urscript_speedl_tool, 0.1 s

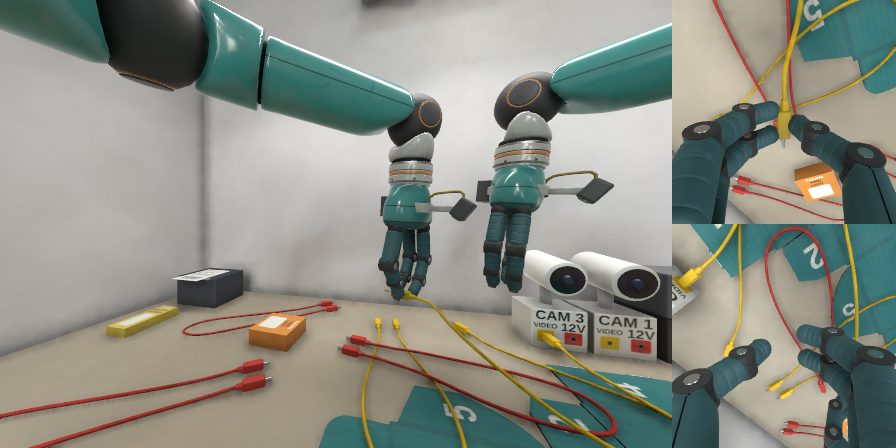R 237 73 311, -8 100 4, -70 -3 -71, 21, tips 0 -19 145, 12 18 147, -12 19 147. L 98 94 328, -5 100 6, -70 1 -72, 6, tips 0 12 145, 12 -12 146, -12 -11 146. Base. Head 7 0. Camera 1064, 0 1 100, 100 0 0

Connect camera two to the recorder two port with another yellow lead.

speedl(in_tool([0.000, 0.000, 0.000, 0.00, 0.00, 0.00]), a=5) # right
rq_move(212) # right
set_thumb([0.000, 0.000, 0.000]) # right
set_index([0.000, 0.000, 0.000]) # right
set_middle([0.000, 0.000, 0.000]) # right
speedl(in_tool([0.000, 0.000, 0.000, 0.00, 0.00, 0.00]), a=5) # left
rq_move(255) # left
set_thumb([0.000, 0.000, 0.000]) # left
set_index([0.000, 0.000, 0.000]) # left
set_middle([0.000, 0.000, 0.000]) # left
set_base([0.040, 0.028, 0.01])
set_head([0.00, 0.00])
